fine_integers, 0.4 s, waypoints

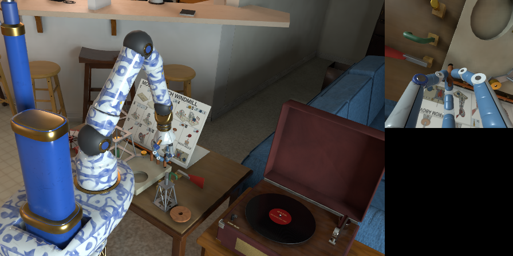R 403 -99 85, 3 -7 -100, 41 91 -5, 8, tips 0 -10 146, 12 7 146, -11 7 146. Base. Camera -779 -643 1009, 81 30 -51, 39 -92 8
40305,-9936,8487,6470,30252,-928,840,0,-974,14612,1178,709,14590,-1125,674,14624,0,0,0

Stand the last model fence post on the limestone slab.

39778,-10123,7994,6279,29336,17,0,0,-98,14184,-116,72,13879,273,26,13891,-5,10,6
